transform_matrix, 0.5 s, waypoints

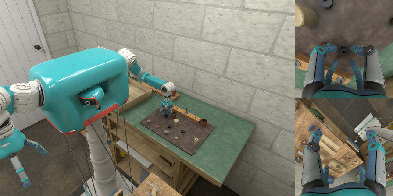R 298 -379 454, 1 -9 -100, 2 100 -9, 126, tips 0 -73 123, 72 0 123, 0 72 123, -72 0 123. L 193 492 49, 0 0 -100, -22 -98 0, 49, tips 0 31 123, 31 0 123, 0 -31 123, -31 0 123. Base. Camera 775 -360 901, -55 61 -58, 75 66 -1
right matrix: -1.000 0.021 0.009 0.298 0.020 0.996 -0.088 -0.379 -0.011 -0.088 -0.996 0.454; gripper: 0.126; thumb: 0.000 -0.073 0.123; index: 0.072 0.000 0.123; middle: 0.000 0.072 0.123; ring: -0.072 0.000 0.123
left matrix: 0.975 -0.221 0.002 0.193 -0.221 -0.975 -0.001 0.492 0.002 0.001 -1.000 0.049; gripper: 0.049; thumb: 0.000 0.031 0.123; index: 0.031 0.000 0.123; middle: 0.000 -0.031 0.123; ring: -0.031 0.000 0.123
base: 0.000 0.000 0.000

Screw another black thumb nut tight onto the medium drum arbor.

right matrix: -1.000 0.022 0.009 0.298 0.021 0.996 -0.088 -0.379 -0.010 -0.088 -0.996 0.454
left matrix: 0.976 -0.220 0.003 0.194 -0.220 -0.976 -0.002 0.492 0.004 0.001 -1.000 0.024; thumb: 0.000 0.030 0.123
